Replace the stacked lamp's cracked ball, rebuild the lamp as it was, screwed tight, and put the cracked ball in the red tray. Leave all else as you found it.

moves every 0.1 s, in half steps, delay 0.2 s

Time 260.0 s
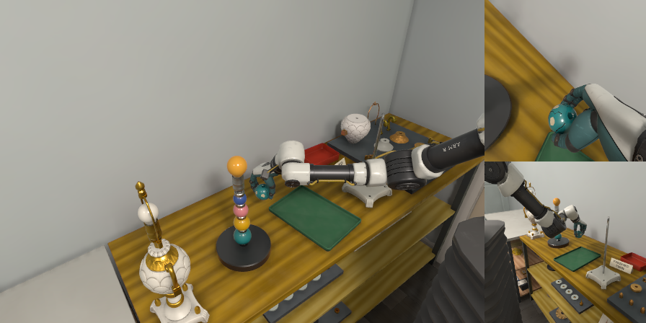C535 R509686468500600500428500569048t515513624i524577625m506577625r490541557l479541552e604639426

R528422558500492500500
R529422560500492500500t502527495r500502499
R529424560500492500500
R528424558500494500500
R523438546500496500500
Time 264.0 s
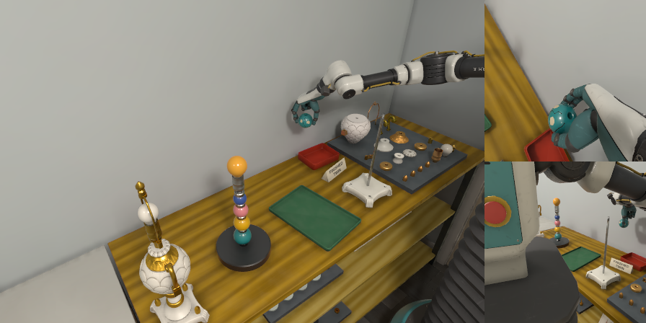C535 R553654532500600500411500545048t516513624i524577626m506576625r490543556l478542551e656602512

B493495503
hold
hold
hold
Rt501527495m500487497
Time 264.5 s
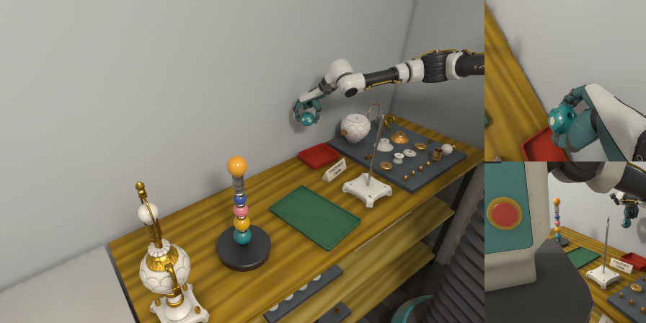C535 R555654534500600500410500544048t516513624i524577626m506576625r490543556l478542551e659602517

hold
hold
R510506504
R517518511
R529538519
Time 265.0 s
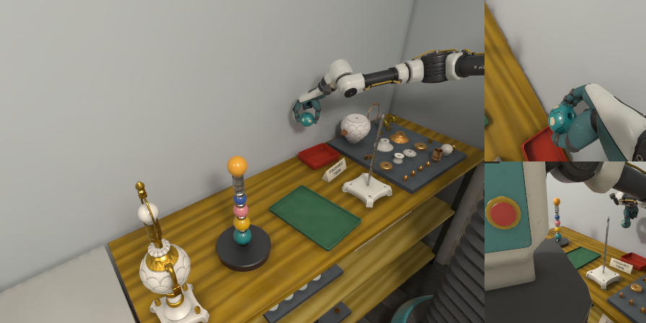C535 R555655534500600500410500544048t515513624i524577626m507576626r490543556l478542551e659602517

R538556527
R545566534
R547568535
R547570535
R545570534
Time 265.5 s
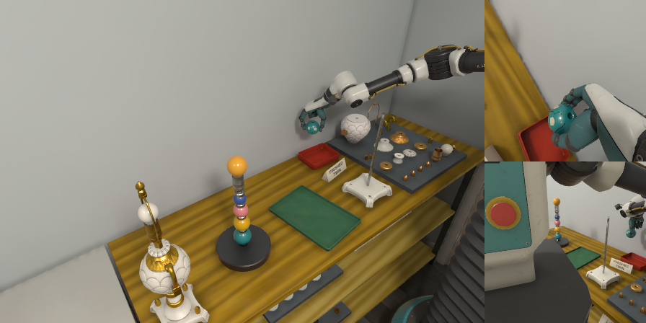C535 R564670542500600500410500544048t515513624i524577626m507576626r490543556l478542551e663599519

R539570528
R531566520
R519552509
R507532501
R501512496
